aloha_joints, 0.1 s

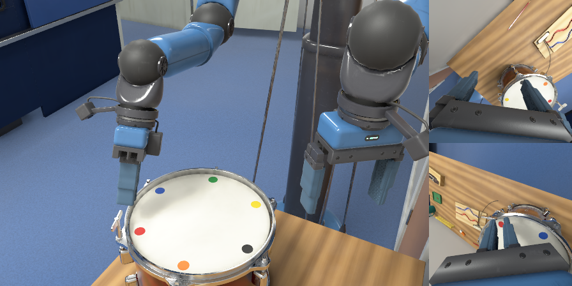R joints -8 38 65 0 -77 -111, 742 -119 248, 43 6 -90, -78 -48 -40, 16. L joints 0 44 75 0 -114 -139, 673 216 332, 8 0 -100, 66 -75 6, 94. Torso joints 830. Camera 1124 260 709, -72 -40 -56, -48 88 -1
[0.002, 0.763, 1.301, 0.005, -1.983, -2.419, 1.00, -0.147, 0.668, 1.134, -0.008, -1.351, -1.937, 0.17, 0.830]

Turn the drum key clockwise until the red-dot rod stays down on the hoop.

[0.002, 0.762, 1.301, 0.005, -1.983, -2.419, 1.00, -0.147, 0.664, 1.141, -0.006, -1.350, -2.416, 0.18, 0.830]
